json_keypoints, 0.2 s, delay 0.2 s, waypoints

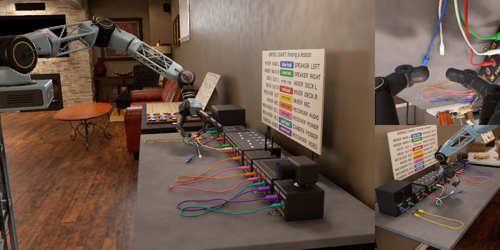R 771 85 97, -2 -45 -89, 91 -38 17, 25, tips 0 -25 158, 30 124 157, 0 23 160, -30 125 157. Camera 285 -1398 469, 29 94 -20, 95 -30 -3
{"arm": {"points": [773.5, 138.4, 204.4, 750.0, 93.3, 93.4, 791.4, 76.2, 100.9], "thumb": [0.0, -25.3, 157.9], "index": [30.3, 124.3, 157.0], "middle": [0.0, 23.4, 160.0], "ring": [-30.3, 125.0, 156.7]}}

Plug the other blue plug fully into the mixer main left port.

{"arm": {"points": [761.5, 84.7, 166.6, 728.9, 44.8, 55.9, 764.8, 18.6, 63.9], "thumb": [0.0, -25.7, 157.9], "index": [30.3, 123.8, 157.6], "middle": [0.0, 23.3, 160.0], "ring": [-30.3, 124.1, 157.2]}}
